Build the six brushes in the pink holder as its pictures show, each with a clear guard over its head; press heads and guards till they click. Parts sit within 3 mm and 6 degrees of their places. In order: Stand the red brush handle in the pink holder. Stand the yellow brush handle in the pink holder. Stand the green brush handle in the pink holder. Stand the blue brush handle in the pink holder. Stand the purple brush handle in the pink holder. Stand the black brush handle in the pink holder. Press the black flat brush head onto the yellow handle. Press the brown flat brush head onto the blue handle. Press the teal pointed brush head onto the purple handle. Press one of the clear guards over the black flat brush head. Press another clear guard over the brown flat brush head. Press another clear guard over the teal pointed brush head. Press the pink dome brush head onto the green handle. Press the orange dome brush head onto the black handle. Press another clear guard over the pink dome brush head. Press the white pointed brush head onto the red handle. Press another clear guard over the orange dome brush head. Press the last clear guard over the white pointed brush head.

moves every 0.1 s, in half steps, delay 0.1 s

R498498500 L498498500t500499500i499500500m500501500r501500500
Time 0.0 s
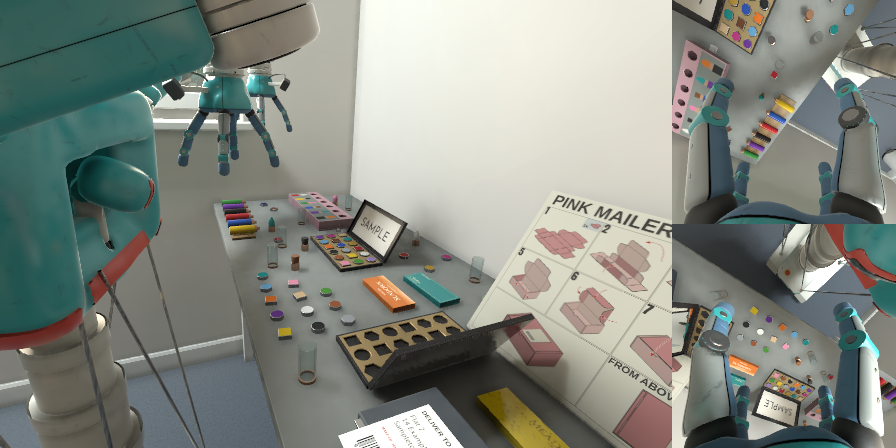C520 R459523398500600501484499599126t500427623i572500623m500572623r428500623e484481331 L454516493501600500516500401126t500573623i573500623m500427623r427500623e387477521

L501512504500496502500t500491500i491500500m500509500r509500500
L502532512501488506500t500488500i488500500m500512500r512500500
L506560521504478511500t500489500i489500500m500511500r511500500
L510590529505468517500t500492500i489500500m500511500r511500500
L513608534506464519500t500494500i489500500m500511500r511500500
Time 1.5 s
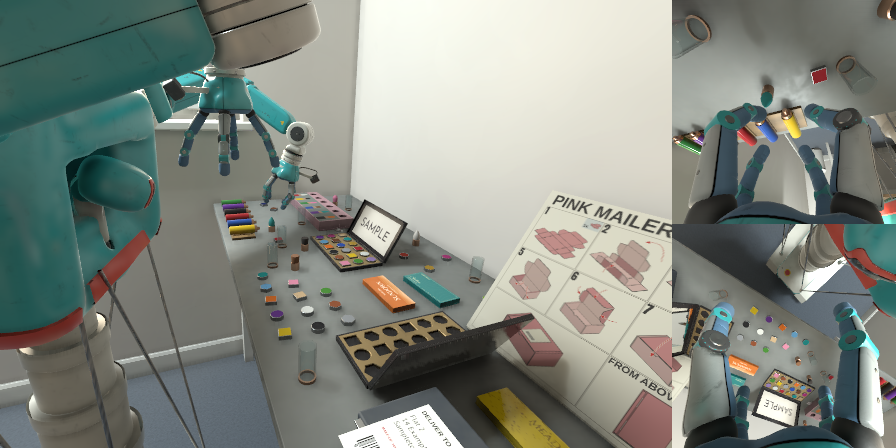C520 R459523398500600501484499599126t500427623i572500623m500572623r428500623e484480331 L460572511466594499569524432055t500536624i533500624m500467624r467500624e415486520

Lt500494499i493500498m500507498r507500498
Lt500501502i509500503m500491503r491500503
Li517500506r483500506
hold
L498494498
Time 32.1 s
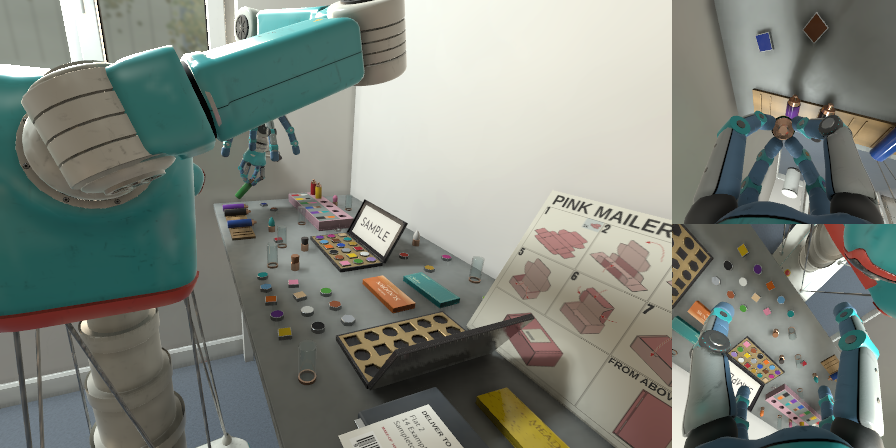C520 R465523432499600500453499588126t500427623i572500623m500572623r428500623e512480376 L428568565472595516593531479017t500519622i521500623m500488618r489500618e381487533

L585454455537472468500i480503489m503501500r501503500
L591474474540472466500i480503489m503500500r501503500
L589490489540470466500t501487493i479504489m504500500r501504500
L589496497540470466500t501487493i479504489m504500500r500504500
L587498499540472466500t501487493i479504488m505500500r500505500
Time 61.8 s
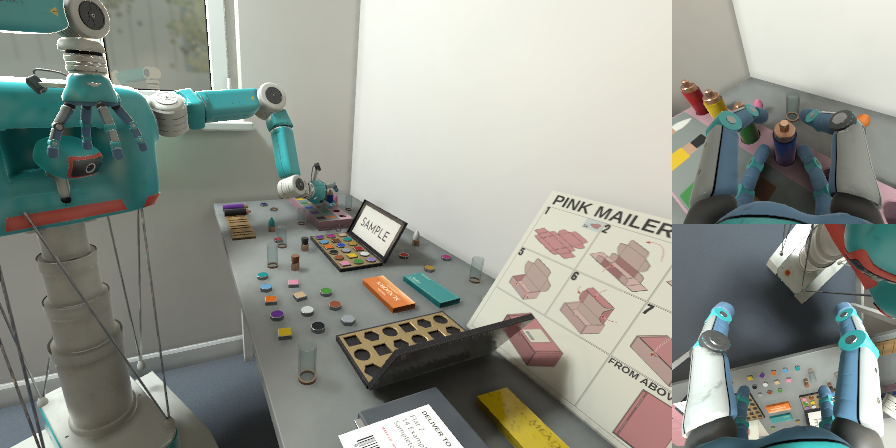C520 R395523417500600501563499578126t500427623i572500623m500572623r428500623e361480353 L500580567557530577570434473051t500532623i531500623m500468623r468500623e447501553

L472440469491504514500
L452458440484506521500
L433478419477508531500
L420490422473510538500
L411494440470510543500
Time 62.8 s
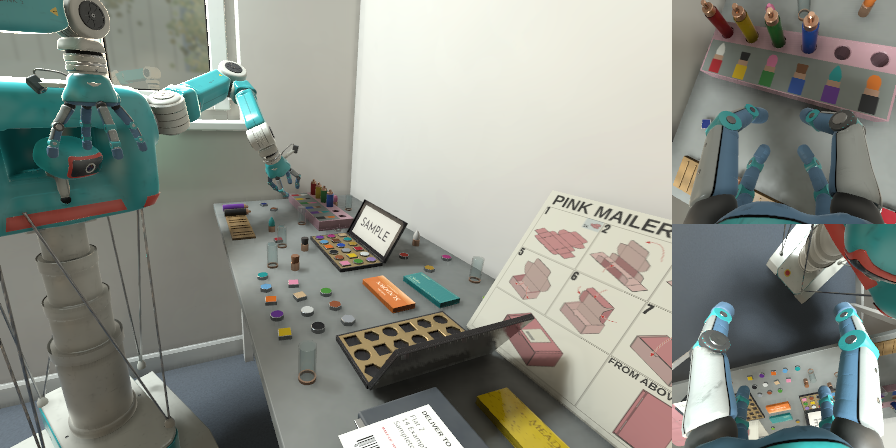C520 R395523417500600501563499578126t500427623i572500623m500572623r428500623e361480353 L461571549529586542595478480051t500532623i531500623m500468623r468500623e412484573

L408506538470512545500e406460498
L425504533472510536500e448440475
L442500526479508529500e497418454
L449500520483506526500e531414441
L447502521481506526500e545426436
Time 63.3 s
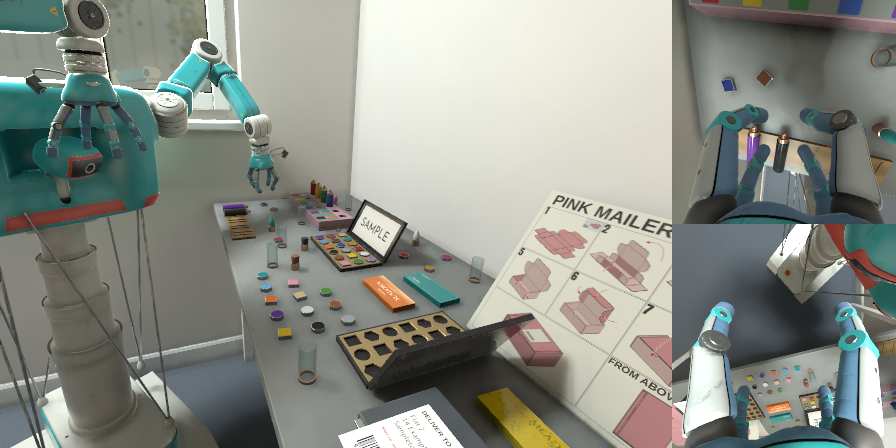C520 R395523417500600501563499578126t500427623i572500623m500572623r428500623e361480353 L440573557500598517596504473051t500532623i531500623m500468623r468500623e392470569

L434504527478508533500e539454452
L423506533474510536500e517488484
L426508531474508534500
L438512524477508529500
L460518516485506519500
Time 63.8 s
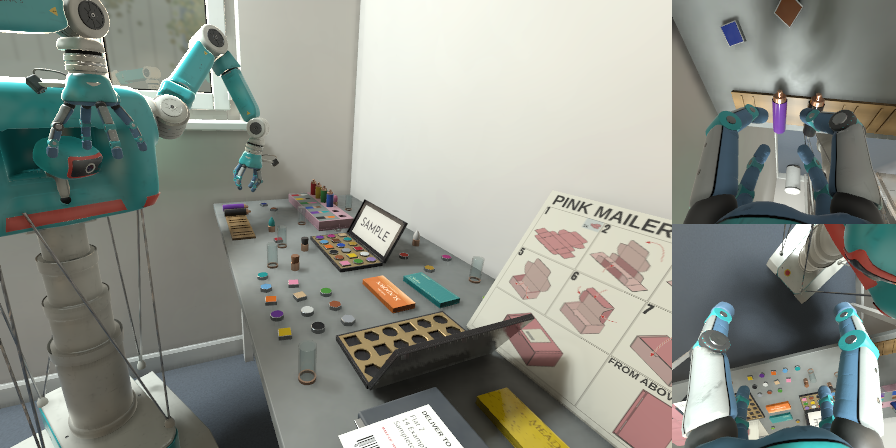C520 R395523417500600501563499578126t500427623i572500623m500572623r428500623e361480353 L422575564473596498590525464051t500532623i532500623m500468623r468500623e399460561

L481522508494504509500
L492514502499502504500
L498504500
hold
hold
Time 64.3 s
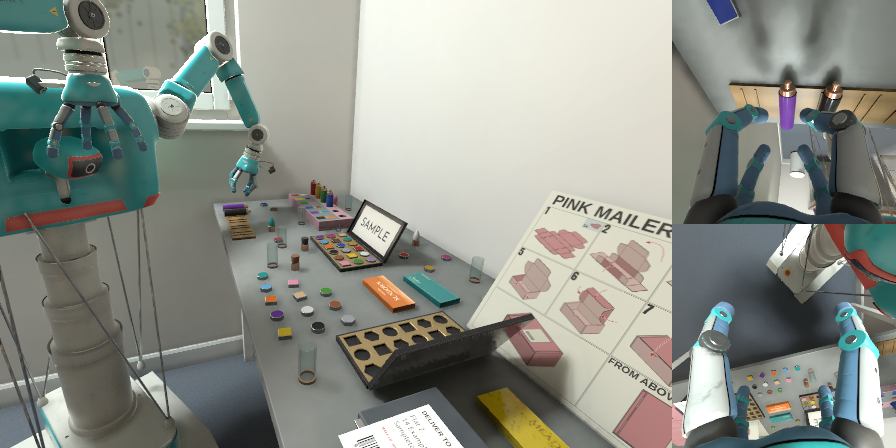C520 R395523417500600501563499578126t500427623i572500623m500572623r428500623e361480353 L418579565466594494587529460051t500532623i532500623m500468623r468500623e402464564

hold
L498518500
L498540500498498500500
L500556502
L502558502
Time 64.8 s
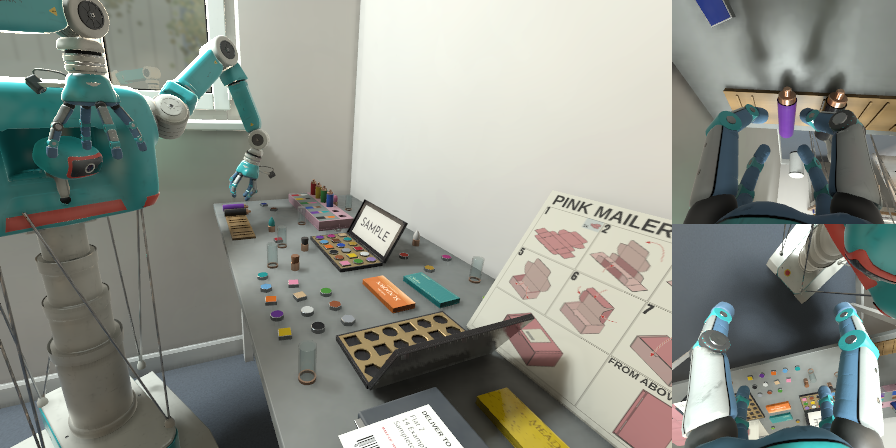C520 R395523417500600501563499578126t500427623i572500623m500572623r428500623e361480353 L417585565466594493587529461051t500532623i532500623m500468623r468500623e406467565

L500546500
L498530500
L498514502
hold
hold
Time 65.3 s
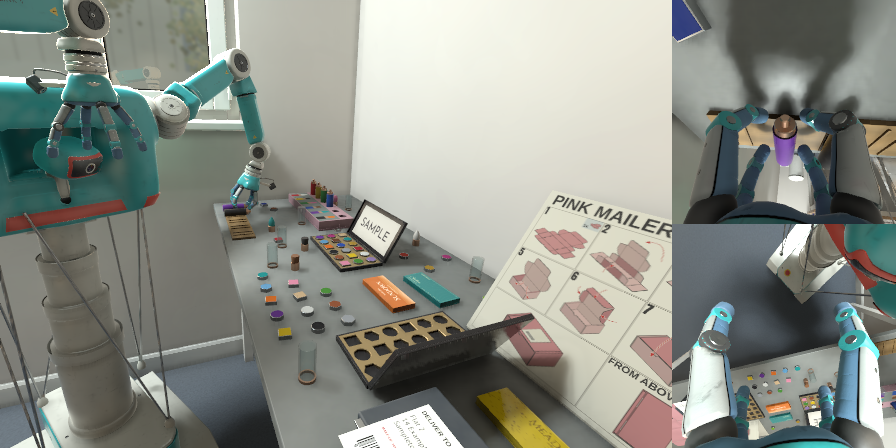C520 R395523417500600501563499578126t500427623i572500623m500572623r428500623e361480353 L418595566466594493587529461051t500532623i532500623m500468623r468500623e415474567

hold
hold
L500500498t500495500i495500500m500506500r504500500
hold
Lt500495500i495500500m500506500r504500500
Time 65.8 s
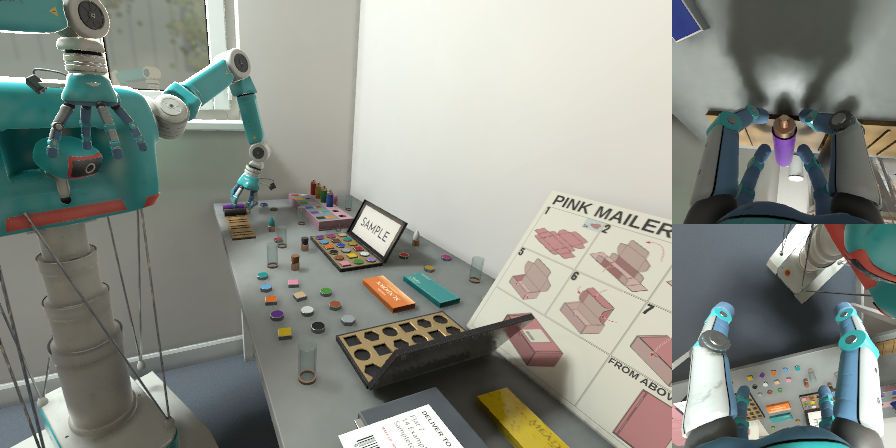C520 R395523417500600501563499578126t500427623i572500623m500572623r428500623e361480353 L418595565466594493587529461046t500529623i530500623m500470624r470500623e415474567

Lt500495500i495500500m500506500r504500500
Lt500495500i495500500m500506500r504500500
Lt500495500i495500500m500506499r504500500
Lt500495500i495500500m500501499r504500500
Lt500501500i495500500r499500500
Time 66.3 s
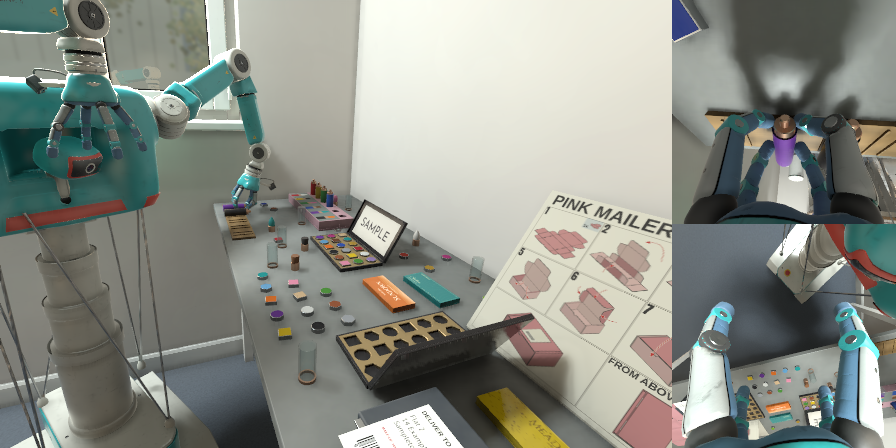C520 R395523417500600501563499578126t500427623i572500623m500572623r428500623e361480353 L418595565466594493587529461033t500523623i523500623m500476624r474500623e415475567

Lt500497499i496500499m500505498r503500499
Lt500491496i489500495m500515495r512500496
Lt500485493i482500490m500521491r520500491
Lt500485493i480500489m500522490r522500490
hold
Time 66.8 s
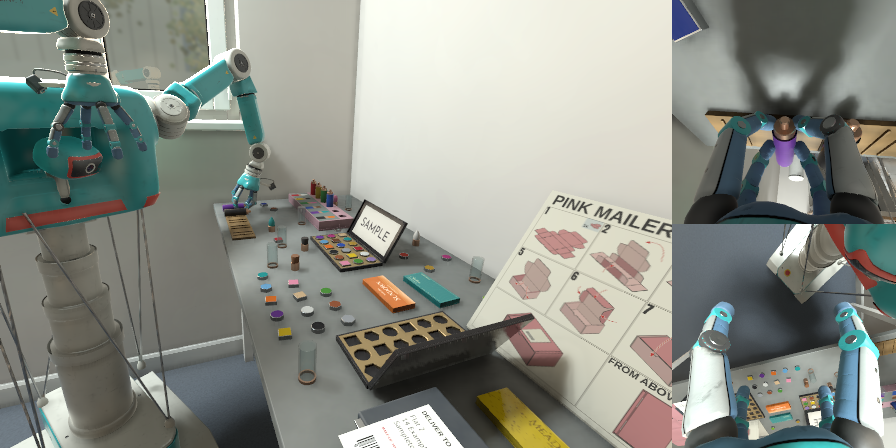C520 R395523417500600501563499578126t500427623i572500623m500572623r428500623e361480353 L418595565465594493587529461029t500521623i520500622m500478623r476500623e415475567

L500496500500500498500
L500478500i482500491
L498456502m499522489e459472498
L498442502
L498440500
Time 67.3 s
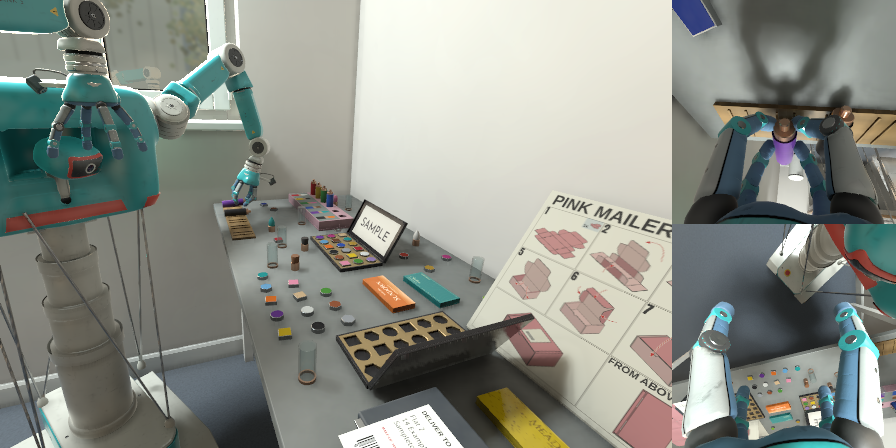C520 R395523417500600501563499578126t500427623i572500623m500572623r428500623e361480353 L418589566466594493587528461029t500520622i519500622m500478623r476500623e411471566

L498448500
L500462500
L500478500
hold
Li482499491m499522489r521499490
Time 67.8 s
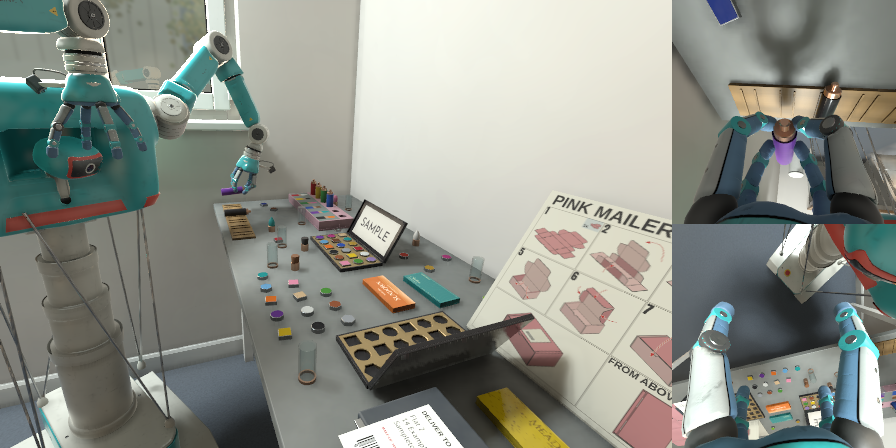C520 R395523417500600501563499578126t500427623i572500623m500572623r428500623e361480353 L418579565466594493587528461029t500520622i519500622m500478623r476500623e401464564

L500498500i482499491m499522489r521499490
Li483499491m499522489r521499490
Li483499492m498522489r521499490
Li483499492m498522489r521499490
Li483499492m498522489r522499490
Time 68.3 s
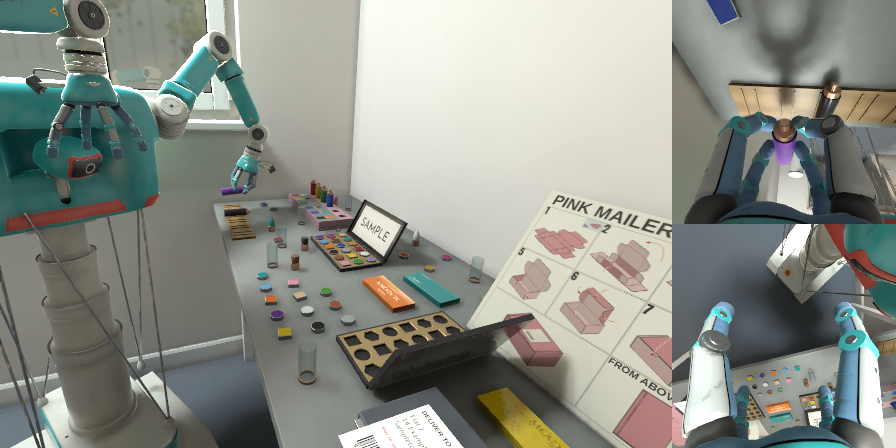C520 R395523417500600501563499578126t500427623i572500623m500572623r428500623e361480353 L418579565466594493587528461029t500520622i519500622m500478623r476500623e401464564

L502496500502500500500i483499492m498522489r522499490
L520494496507498493500i483499491m498522489r522499489
L542490494513494483500i483499491m498522489r522499489
L569486491523490471500i483499492m498522489r522499489e503484485
L591484486529486462500i483499492m498522489r522499489
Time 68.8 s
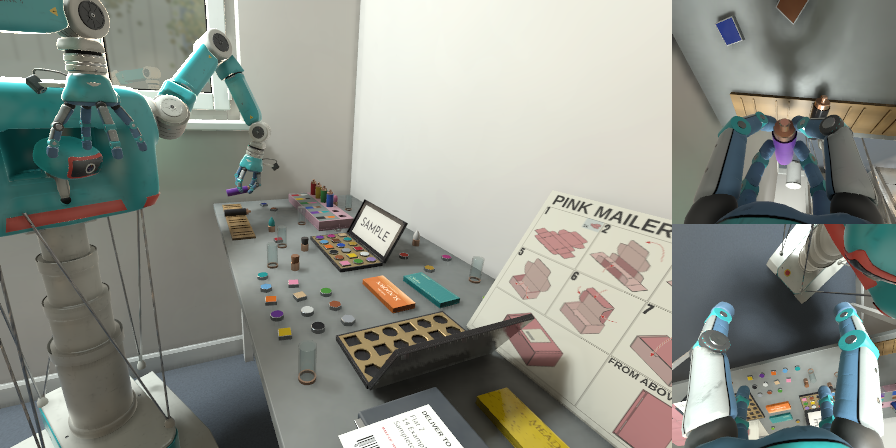C520 R395523417500600501563499578126t500427623i572500623m500572623r428500623e361480353 L424578565474597499591524465029t500520622i519500622m500478623r476500623e402463563

L601482484530486457500i483498492m498522489r522499489
L600482482530486457500i483498492m498522489r522498489e541484470
L600484480530486457500i483498492m497522489r522498489e538500484
L599484483530486457500i483498492m497522489r522498489e533518504
L603482484532486455500i483498492m497522489r522498489e538536517
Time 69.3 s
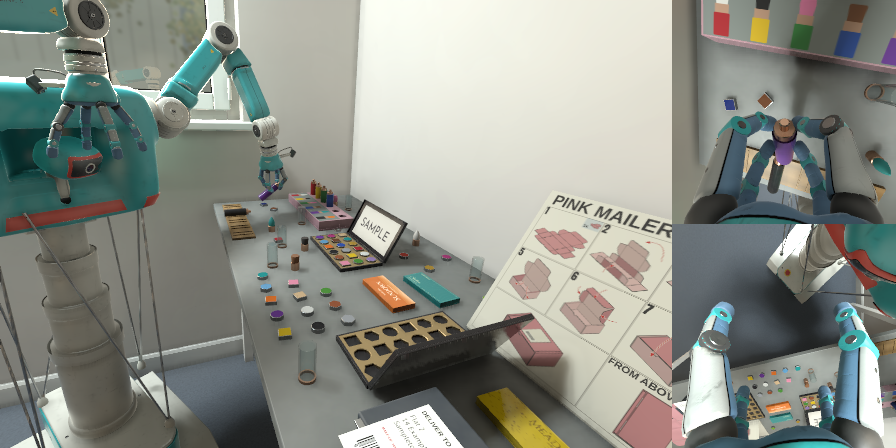C520 R395523417500600501563499578126t500427623i572500623m500572623r428500623e361480353 L452574560511596526598495480029t500520622i519500622m500478623r476500623e409459556

L611482483534484453500i483498492m497522489r522498489
L615482482533484451500i483498492m497522489r522498489
L615480482533484451500i483498492m497522489r522498489
L611482483534484453500i483498492m497522489r522498489
L609482483534486455500i483498492m497522489r522498489
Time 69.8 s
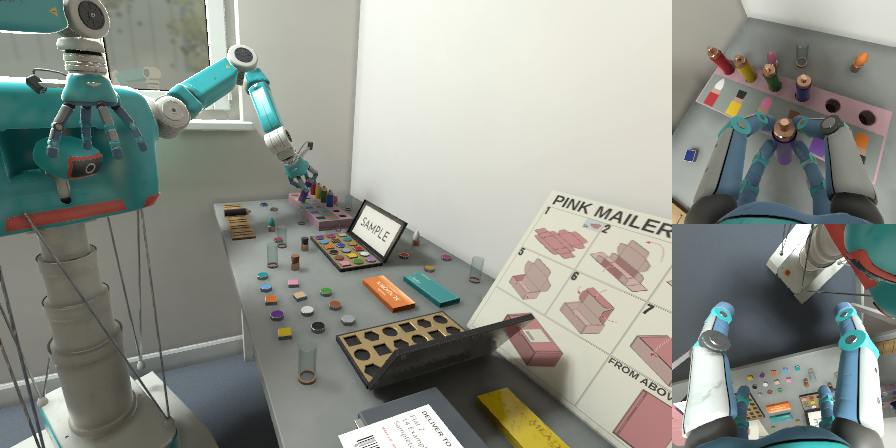C520 R395523417500600501563499578126t500427623i572500623m500572623r428500623e361480353 L483569556541572556590458487029t500520622i519500622m500478623r476500623e424474561

L597488485531486459500i483498492m497522489r522498489
L581498488526488464500i483498492m497522489r522498489
L556510493517492474500i484498492m497522488r522498488
L526520497510496488500t499488494i484498492m497522488r522498488
L506518501i484498493m497522489r522498489
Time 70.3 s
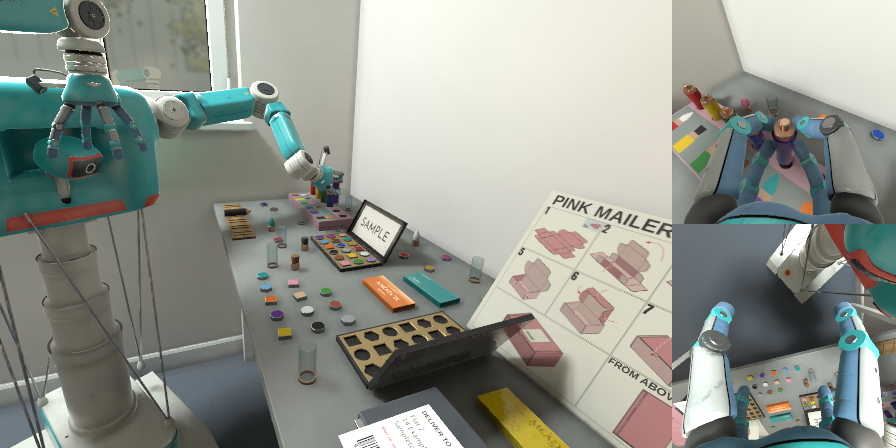C520 R395523417500600501563499578126t500427623i572500623m500572623r428500623e361480353 L505569553551542575575436484029t500520622i519500622m500478623r476500623e441500559

Li484498492m497522488r522498489
L498502500i484498493m497522489r522498489
Li484498493m497522489r522498489
L498498500500500498500i484497493m497522489r522498489
Li484497493m497522489r522498489
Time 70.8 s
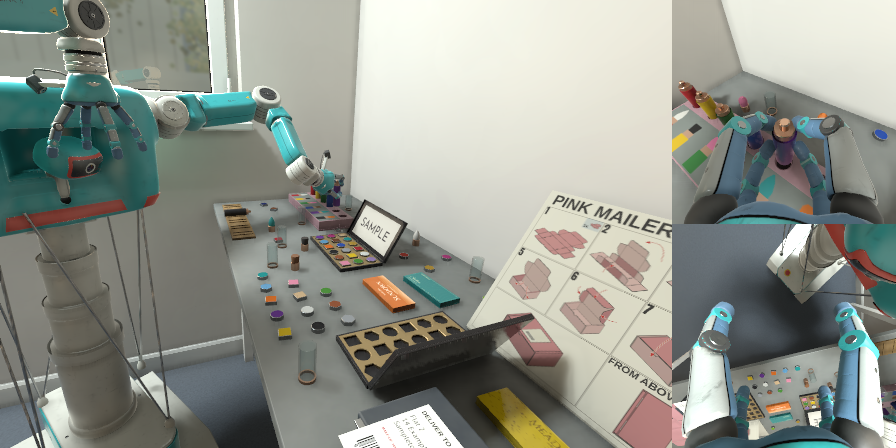C520 R395523417500600501563499578126t500427623i572500623m500572623r428500623e361480353 L505571553552541575575436484029t500520622i519500622m500478623r476500623e443504558

Li484497493m496522489r522497489
Li484497493m496522489r522497489
Li484497493m496522489r522497489
L498504502t499488495i484497493m496522489r522497489
L496516503t499488495i484497493m496522489r522497489
L496524503502500502500t499488495i484497493m496522489r522497489
L498526500i484497493m496522489r522497489e507516495
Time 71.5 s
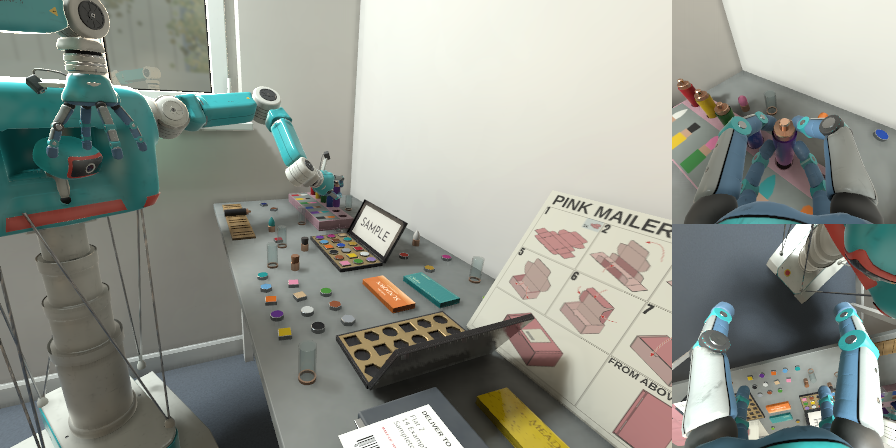C520 R395523417500600501563499578126t500427623i572500623m500572623r428500623e361480353 L505573553552541575574435484029t500520623i519500622m500478623r476500623e443505558

L498526500500500500500t499488494i484497492m496522488r522497488e507516495
L500526500t499488494i484497492m496522488r522497488e507518495
L498524502i485497493m496522489r522497489
L498522500i485497493m496522489r522497489
L498514500t499488495i485497493m496522489r522497489
